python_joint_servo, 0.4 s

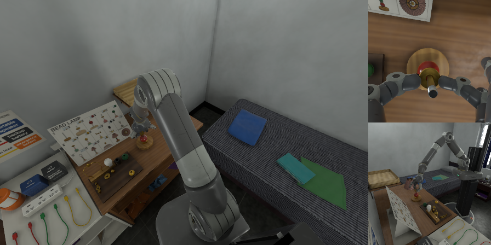R joints -8 41 3 100 -4 24 69, 696 132 890, 30 10 -95, 39 -92 3, 27, tips 0 -26 158, 30 96 176, 0 24 160, -30 100 175. Torso joints 780. Base. Camera 12 122 1649, 62 -29 -73, -43 -90 0
arm.servo_j([-0.148, 0.715, 0.051, 1.744, -0.076, 0.419, 1.209])
arm.gripper.move(0.027)
arm.move_thumb(0.000, -0.026, 0.158)
arm.move_index(0.030, 0.096, 0.176)
arm.move_middle(0.000, 0.024, 0.160)
arm.move_ring(-0.030, 0.100, 0.175)
torso.move(0.780)
base.move(0.000, 0.000, 0.000)

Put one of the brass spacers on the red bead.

arm.servo_j([-0.150, 0.778, 0.048, 1.741, -0.055, 0.345, 1.223])
arm.gripper.move(0.012)
arm.move_thumb(0.000, -0.021, 0.156)
arm.move_middle(0.000, 0.015, 0.157)
